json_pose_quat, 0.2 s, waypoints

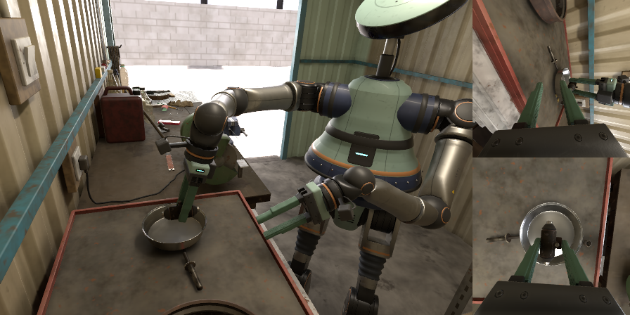R 620 -332 73, 18 -22 -96, -72 -69 2, 42. L 573 -142 71, 59 -69 -42, 20 -38 90, 35. Camera 1062 22 473, -81 -40 -42, -47 88 5
{"right": {"position": [0.620, -0.332, 0.073], "rotation": [0.065, 0.910, -0.388, 0.127], "gripper": 0.042}, "left": {"position": [0.573, -0.142, 0.071], "rotation": [0.494, 0.804, 0.256, 0.211], "gripper": 0.035}}

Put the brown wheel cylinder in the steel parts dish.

{"right": {"position": [0.636, -0.336, 0.075], "rotation": [0.059, 0.916, -0.373, 0.133], "gripper": 0.033}, "left": {"position": [0.572, -0.142, 0.072], "rotation": [0.493, 0.804, 0.255, 0.213]}}
